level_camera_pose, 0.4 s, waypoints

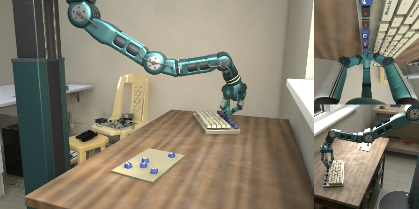R 311 250 1153, -3 86 52, -88 -26 39, 1, tips 0 -11 153, 10 6 154, -3 2 150. Base. Camera 319, 0 19 98, 100 0 0
R578562538497586552412474539001t500500500i500500500m500500500 B500500500

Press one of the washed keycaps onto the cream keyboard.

R578566539498586551411475539000t500511494i486492492m506497496 B500500501
